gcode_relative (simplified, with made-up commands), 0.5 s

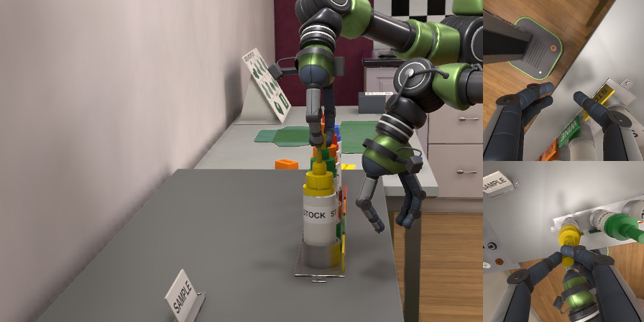R 444 124 229, -3 10 -99, -17 -98 -10, 1, tips 0 -9 144, 12 4 145, -12 14 147. L 323 118 82, -7 -2 -100, 89 45 -7, 30, tips 0 24 145, 12 -23 146, -12 -23 147. Base. Camera 394 1327 483, 15 -96 -23, -99 -14 -3

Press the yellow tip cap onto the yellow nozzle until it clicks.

T1 G91 G1 X-2.0 Y0.4 Z-6.8 A0.0 B0.0 C0.0 S0.0
T2 G91 G1 X0.0 Y0.0 Z0.0 A0.0 B0.0 C0.0 S30.0
